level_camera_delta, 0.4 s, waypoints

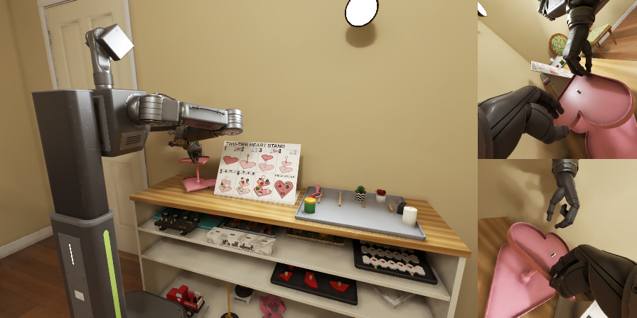R -246 299 1278, 7 98 16, 30 -17 94, 0, tips 12 34 103, 21 43 105, 5 43 105, -9 36 47, -18 35 42. L -279 265 1422, 16 99 -6, -86 17 47, 20, tips 13 -23 104, 20 -55 105, 6 -55 105, -8 -33 55, -18 -33 50. Base. Camera 463, 0 22 98, 100 2 0

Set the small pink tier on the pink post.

R475500505499540500500t505530482i494482490m499483488r500500500l501499501 L500499501501500500501t500500499i500499500m500500500l500500500 B500500500
